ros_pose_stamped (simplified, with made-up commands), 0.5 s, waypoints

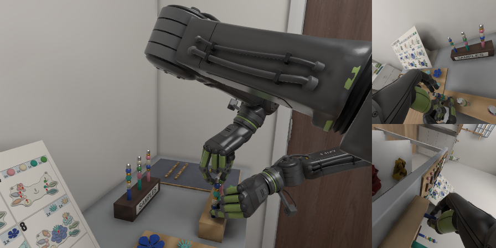R 428 278 71, 46 81 -37, -87 50 1, 0, tips 17 37 125, 17 57 126, 7 45 63, -10 43 56, -22 42 51. L 431 279 157, -1 1 -100, 16 -99 -2, 20, tips 15 -30 124, 24 -64 125, 6 -65 125, -10 -40 66, -21 -40 59. Base. Camera -65 479 404, 95 -22 -21, -22 -97 3
right_pose: {position: {x: 0.4279, y: 0.2783, z: 0.0709}, orientation: {x: -0.413, y: 0.718, z: 0.283, w: 0.484}}
right_gripper: {position: 0.0000}
right_thumb: {thumb_x: 0.0166, thumb_y: 0.0367, thumb_z: 0.1248}
right_index: {index_x: 0.0174, index_y: 0.0569, index_z: 0.1257}
right_middle: {middle_x: 0.0067, middle_y: 0.0446, middle_z: 0.0631}
right_ring: {ring_x: -0.0103, ring_y: 0.0429, ring_z: 0.0556}
right_little: {little_x: -0.0219, little_y: 0.0418, little_z: 0.0506}
left_pose: {position: {x: 0.4310, y: 0.2790, z: 0.1572}, orientation: {x: -0.997, y: -0.082, z: 0.003, w: 0.007}}
left_gripper: {position: 0.0198}
left_thumb: {thumb_x: 0.0152, thumb_y: -0.0295, thumb_z: 0.1240}
left_index: {index_x: 0.0238, index_y: -0.0640, index_z: 0.1254}
left_middle: {middle_x: 0.0061, middle_y: -0.0645, middle_z: 0.1254}
left_ring: {ring_x: -0.0096, ring_y: -0.0403, ring_z: 0.0660}
left_little: {little_x: -0.0210, little_y: -0.0395, little_z: 0.0590}
base: {forward: 0.0000, left: 0.0000, turn_left: 0.000}

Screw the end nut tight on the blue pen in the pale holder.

right_pose: {position: {x: 0.4275, y: 0.2777, z: 0.0701}, orientation: {x: -0.413, y: 0.718, z: 0.283, w: 0.483}}
right_thumb: {thumb_x: 0.0202, thumb_y: 0.0517, thumb_z: 0.1197}
right_index: {index_x: 0.0189, index_y: 0.0431, index_z: 0.1205}
right_middle: {middle_x: 0.0067, middle_y: 0.0441, middle_z: 0.0637}
right_ring: {ring_x: -0.0106, ring_y: 0.0424, ring_z: 0.0560}
right_little: {little_x: -0.0214, little_y: 0.0413, little_z: 0.0516}
left_pose: {position: {x: 0.4277, y: 0.2762, z: 0.1577}, orientation: {x: -0.997, y: -0.081, z: 0.004, w: 0.007}}
left_gripper: {position: 0.0054}
left_thumb: {thumb_x: 0.0153, thumb_y: -0.0356, thumb_z: 0.1240}
left_index: {index_x: 0.0239, index_y: -0.0545, index_z: 0.1255}
left_middle: {middle_x: 0.0061, middle_y: -0.0554, middle_z: 0.1255}
left_ring: {ring_x: -0.0097, ring_y: -0.0405, ring_z: 0.0654}
left_little: {little_x: -0.0208, little_y: -0.0396, little_z: 0.0590}
base: {forward: -0.0002, left: 0.0000, turn_left: 0.000}
